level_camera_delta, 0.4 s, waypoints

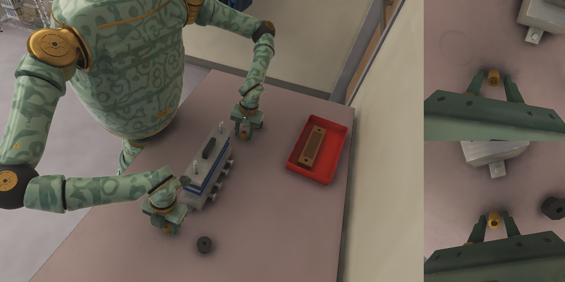R -95 733 363, 0 100 0, 92 0 -39, 37. L 157 733 754, 0 100 0, -92 0 40, 43. Base. Camera 752, 3 72 70, 100 -5 0

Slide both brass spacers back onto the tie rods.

R500496499500500500464 L500495500500500500457 B500500500
